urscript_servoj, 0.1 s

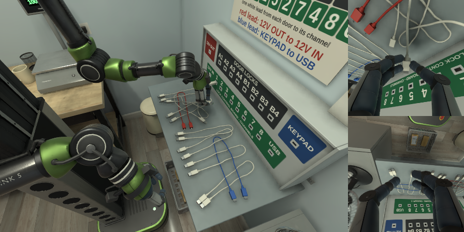R joints -9 -51 140 -42 -71 -77, 248 -261 166, 36 8 -93, -21 98 0, 23, tips 0 -21 146, 12 20 147, -12 20 147. L joints -23 3 94 -32 -65 -103, 554 61 102, 23 -24 -94, 75 66 2, 10, tips 0 15 145, 12 -13 147, -12 -12 146. Torso joints 822. Base. Camera 267 -428 657, 16 62 -76, 95 -30 -5
servoj([-0.1636, -0.8887, 2.4403, -0.7282, -1.2405, -1.3439]) # right
rq_move(208) # right
set_thumb([0.000, -0.021, 0.146]) # right
set_index([0.012, 0.020, 0.147]) # right
set_middle([-0.012, 0.020, 0.147]) # right
servoj([-0.3940, 0.0502, 1.6323, -0.5577, -1.1273, -1.8049]) # left
rq_move(234) # left
set_thumb([0.000, 0.015, 0.145]) # left
set_index([0.012, -0.013, 0.147]) # left
set_middle([-0.012, -0.012, 0.146]) # left
set_torso([0.822])
set_base([0.000, 0.000, 0.0000])

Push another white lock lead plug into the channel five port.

servoj([-0.1651, -0.8892, 2.4403, -0.7289, -1.2411, -1.3424]) # right
servoj([-0.3923, 0.1248, 1.4156, -0.5273, -1.0187, -1.9554]) # left
rq_move(255) # left
set_thumb([0.000, -0.003, 0.137]) # left
set_index([0.012, 0.002, 0.140]) # left
set_middle([-0.012, 0.001, 0.141]) # left
set_base([0.000, 0.000, -0.0002])
